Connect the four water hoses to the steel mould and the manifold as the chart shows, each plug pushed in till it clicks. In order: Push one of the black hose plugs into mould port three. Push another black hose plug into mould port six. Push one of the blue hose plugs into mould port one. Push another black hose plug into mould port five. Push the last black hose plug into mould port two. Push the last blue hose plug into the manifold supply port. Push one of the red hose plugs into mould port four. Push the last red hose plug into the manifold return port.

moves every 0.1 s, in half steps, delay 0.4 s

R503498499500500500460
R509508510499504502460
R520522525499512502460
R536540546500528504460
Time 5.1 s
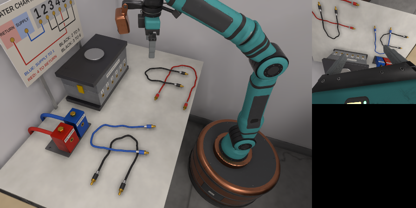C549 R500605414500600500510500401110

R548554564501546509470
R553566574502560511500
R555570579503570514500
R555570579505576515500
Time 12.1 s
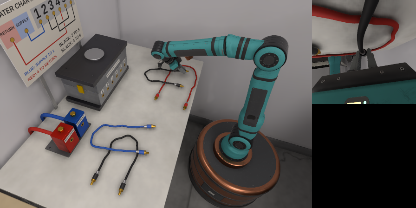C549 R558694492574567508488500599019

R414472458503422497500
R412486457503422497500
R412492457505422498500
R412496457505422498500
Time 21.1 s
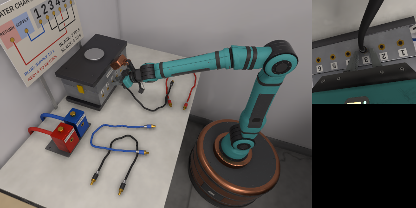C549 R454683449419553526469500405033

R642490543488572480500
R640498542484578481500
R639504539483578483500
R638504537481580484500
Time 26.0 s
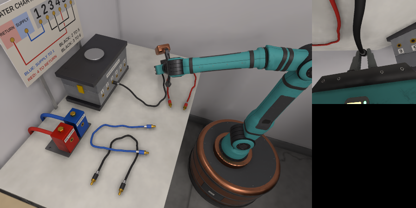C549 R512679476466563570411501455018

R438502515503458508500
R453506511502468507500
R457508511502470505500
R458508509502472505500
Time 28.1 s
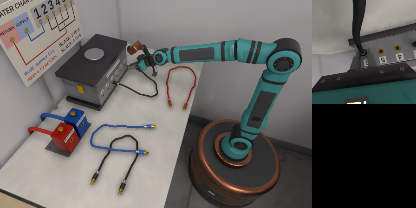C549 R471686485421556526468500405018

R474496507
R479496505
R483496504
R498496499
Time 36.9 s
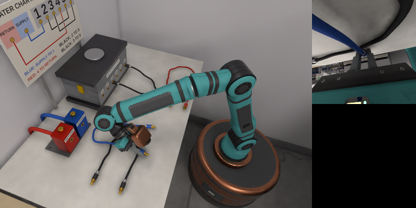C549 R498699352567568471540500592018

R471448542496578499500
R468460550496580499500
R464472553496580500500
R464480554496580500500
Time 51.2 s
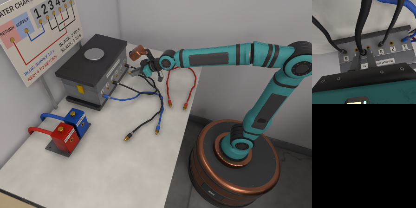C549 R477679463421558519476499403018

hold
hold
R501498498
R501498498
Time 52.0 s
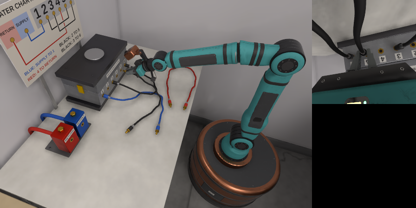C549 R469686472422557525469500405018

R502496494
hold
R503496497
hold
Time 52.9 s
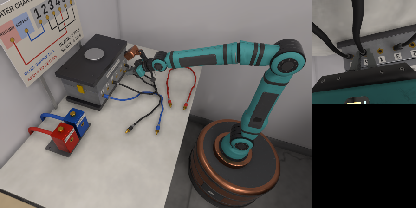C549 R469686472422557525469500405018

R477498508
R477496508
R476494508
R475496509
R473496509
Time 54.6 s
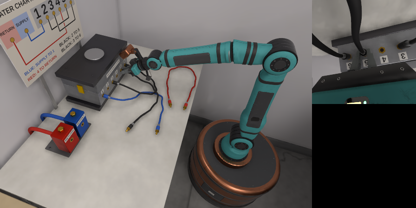C549 R463686474422557525469500405017

R503496499
hold
hold
R503496499500500500516
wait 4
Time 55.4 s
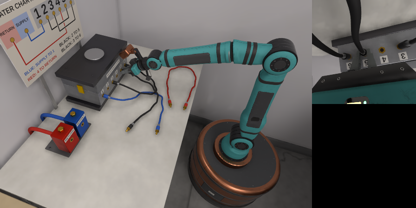C549 R463686474422557525469500405017

R510484497
R520462493
R538440474500496500500
R552428449499486497500
R564440420498474493500
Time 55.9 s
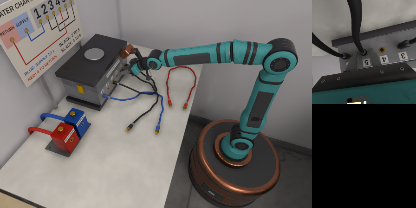C549 R463686474422558525469500405033

R568460393499462491500
R562482374498454489500
R554494362498448489500
R544500356499442487500
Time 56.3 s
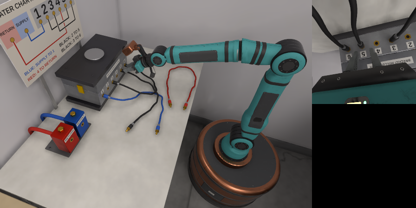C549 R469677469422558522473500404033

R535500350500440485500
R531500349501438486500
R528500348501436486500
R522502350503436486500
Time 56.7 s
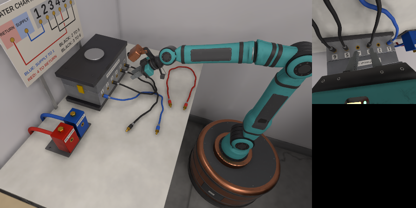C549 R479673449423563502499501400033

R518502350503436486500
R509502351505438487500
R497502353507440488500
R483514369507444488500
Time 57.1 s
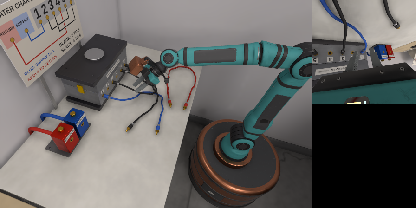C549 R484674424432570477533501406033

R470538390506448490500
R470560422506456491500
R480574453505464493500
R492572477504474495500
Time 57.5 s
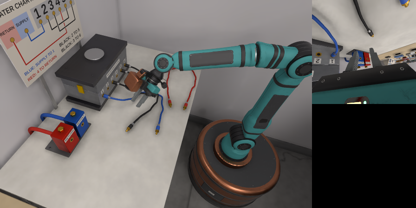C549 R485674399449575459564501423033

R499562491501484498500
R501542496500492500500
R503522499500496500500
hold
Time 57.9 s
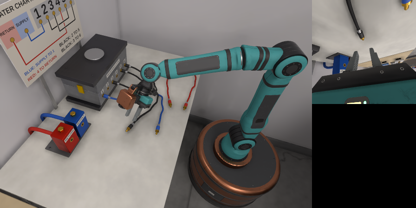C549 R480684386464579451581501441033

hold
hold
hold
hold
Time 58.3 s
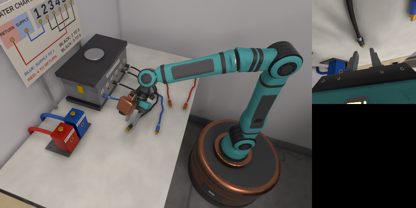C549 R480691385467580449584501446033

R500506500491500505500
R497514501483500511500
R496520500474500516500
R496522499471502519500
R498524499474502518500
R498526499480502514500
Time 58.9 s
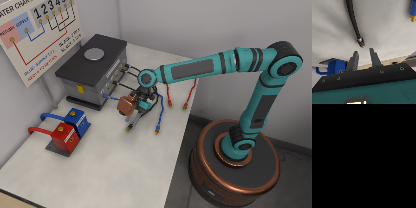C549 R480692385466578448584500446033

R498528499488500508500
R500528500494500504500
R502518501
hold
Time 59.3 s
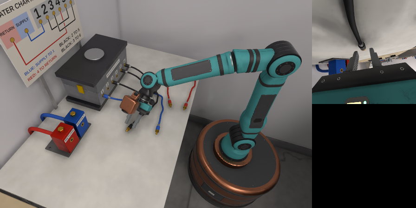C549 R479696385459566437584500445033

hold
hold
R502500501500500500467
hold
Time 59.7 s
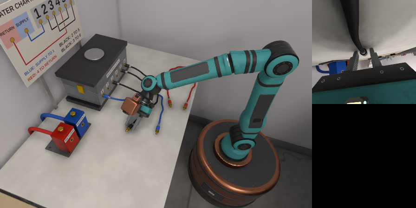C549 R479701385457562434584500445033

hold
hold
R502488501500502500500
R500466500500506500500
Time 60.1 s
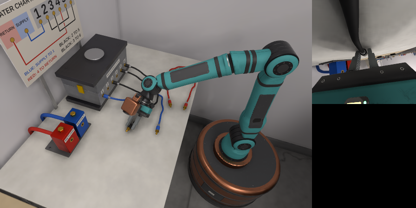C549 R479701386457562434584500445018

R498438506500518500500
R493412517499536502500
R486404535499554504500
R480408557499566504500
R476426577499572504500
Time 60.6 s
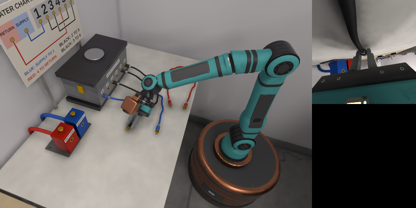C549 R479698386456562435583500444018

R473446590499576504500
R474466595500572504500
R478480590500568504500
R480488584500562504500
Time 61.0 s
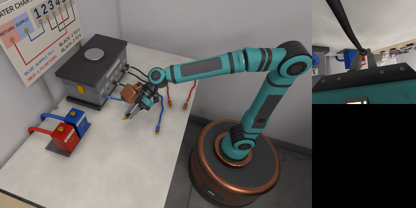C549 R476683392438561450562499422018

R483494575500554504500
R484496569500546504500
R484500563503542503500
R485502561501540503500
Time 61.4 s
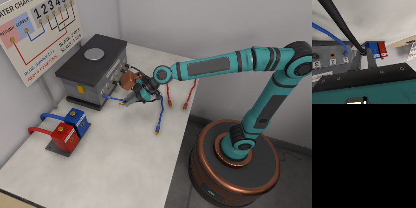C549 R472678408423560479526499403018

R483508560501540503500
R479516558501540503500
R476524557501540503500
R466530549503534503500
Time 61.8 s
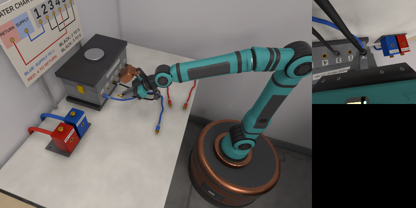C549 R469678419419559500499500400018

R458532537501524503500
R455528527502514501500
R459518518
R471506512
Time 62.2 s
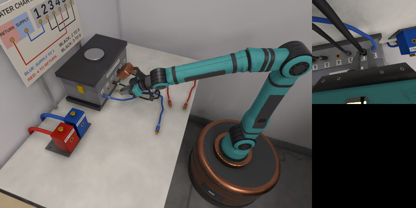C549 R465681428420558518477499403018

hold
hold
hold
R493496502
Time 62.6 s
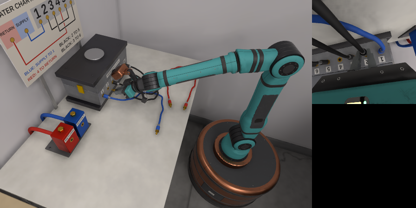C549 R458686433422557525469500405018

R486494503
R479494505
R478494506
R476494508
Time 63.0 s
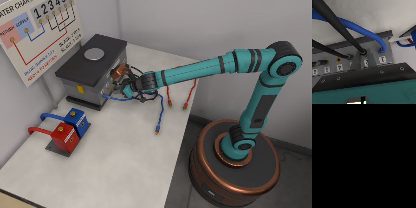C549 R456686434422557526469500405018

R475496509
R475496509
R473496509
R477496508
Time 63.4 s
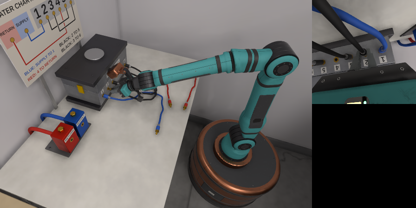C549 R453686434422557526469500405018

R483498506
R497498501
R504498500
R507498498
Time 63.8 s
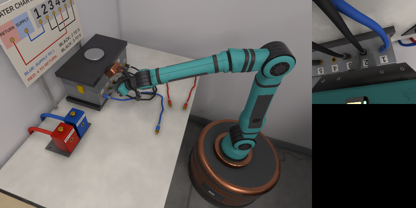C549 R450686435423558526469500405018

hold
hold
R503496499
hold
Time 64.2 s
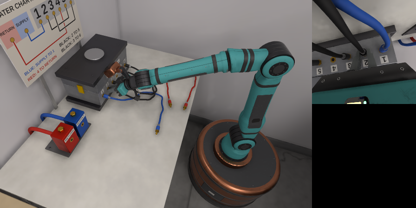C549 R450686435422557525469500405018

hold
hold
hold
hold
hold
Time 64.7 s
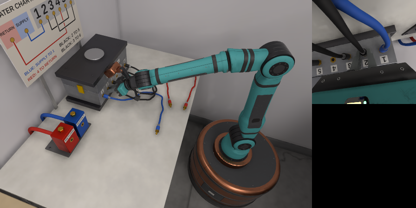C549 R450686435422557526469500405018

hold
R503496499500500500515
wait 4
R510484497
R523462492
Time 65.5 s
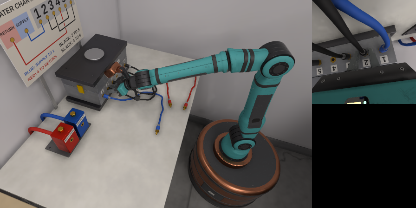C549 R450685435422557526469500405033

R541446477500492500500
R558444461498480495500
R567452449498470489500
R570464442497460486500
R569476439498456484500
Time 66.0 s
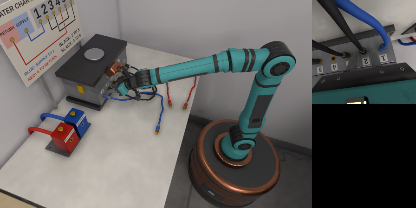C549 R451684435422557526469500405033

R567486438498452484500
R574492432499446480500
R581496424502436479500
R590500417503428475500
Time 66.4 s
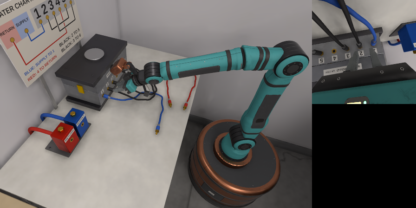C549 R461675428422561514483501402033

R596500415506422474500
R599502418508420475500
R600502421512420475500
R602504422514420475500
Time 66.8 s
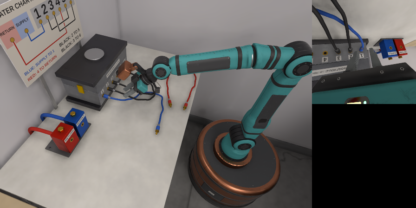C549 R473674417429570492512501401033

R603506422518420477500
R603520424519422479500
R602534426520424482500
R588552440520430486500
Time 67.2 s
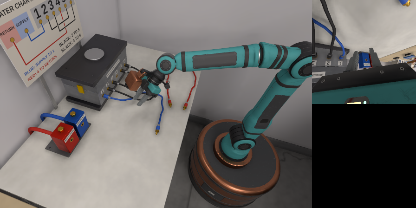C549 R489675403448579468554502416033

R567568455517440489500
R543570474514456492500
R521564489509472495500
R512544496506486496500
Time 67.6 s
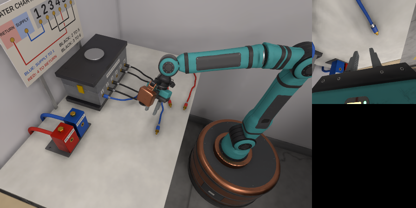C549 R506678391474588460586502448033

R506522500
R504508501501498498500
hold
hold
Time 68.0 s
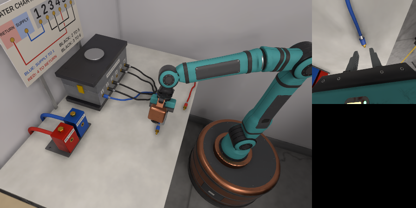C549 R514689385489592463597501475033

hold
hold
hold
hold
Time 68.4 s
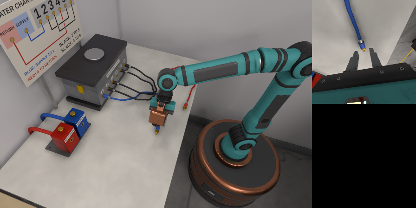C549 R515692385491593463597500478033

R502498501
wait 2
R500514500
R496530499502500501500
R496538499
R498536499502498501500
R500532500
R502530501
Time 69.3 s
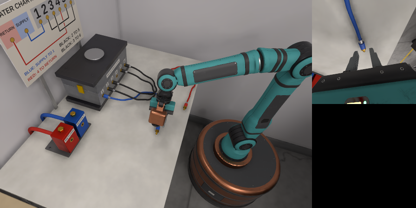C549 R515693385492593463597500477033

R502520501
hold
hold
R502500501500500500468
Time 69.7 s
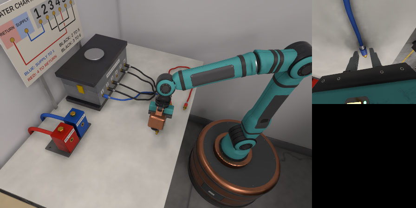C549 R514700385492593464598500478033

hold
hold
hold
R500496500502502501500
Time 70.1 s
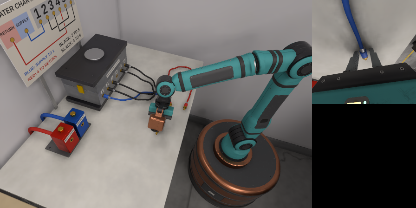C549 R514702385492593464598500478030

R498474499502504501500
R497446497500510500500
R491414484500522500500
R483398466500536500500
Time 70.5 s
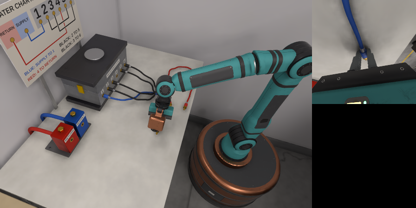C549 R514702385492593464598500478018

R469402436500550500500
R456420410499560502500
R444446390499568502500
R434468384499572502500
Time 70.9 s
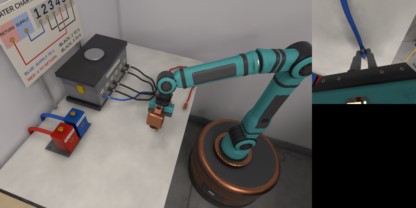C549 R513693383489593465596500470018

R417482394499574502500
R399490413499576502500
R380492449499578502500
R368494485499578502500
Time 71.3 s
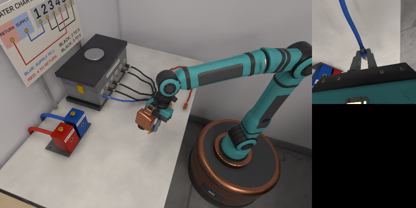C549 R505680369478594472579500439018

R365494522499578502500
R366496546499576502500
R366500561501574503500
R369504567501570503500
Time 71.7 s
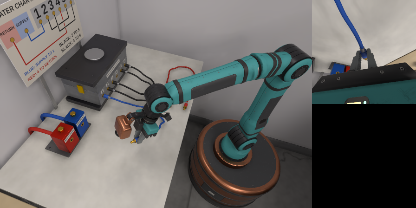C549 R488678355468594484545500411018

R375514567501564503500
R385524562502556501500
R403536550502542501500
R421544538502528501500
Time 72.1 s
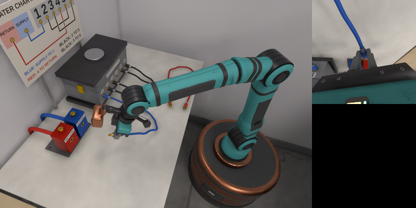C549 R465678362464593499503500400018

R438536527
R453522522
R471506514
hold
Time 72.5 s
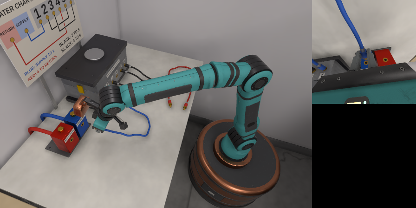C549 R446683371466593510473500404018

R497498503
hold
hold
hold
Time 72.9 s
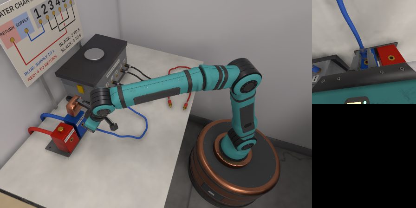C549 R438687374466593512469500405018

R494496504
R486496508
R479496511
R476498512
R474498511
R474498511
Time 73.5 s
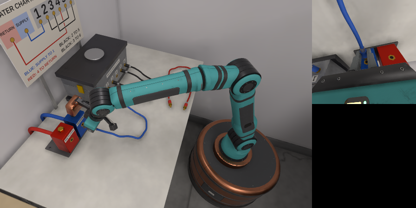C549 R438687374465593512469500405018

R474500511
R474500511
R479500509
hold
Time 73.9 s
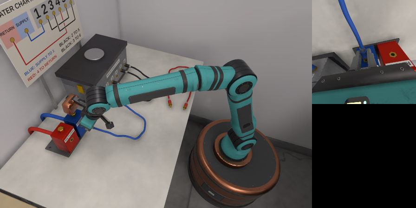C549 R434686376465593511469500405018

R499500504
R506500500
hold
hold
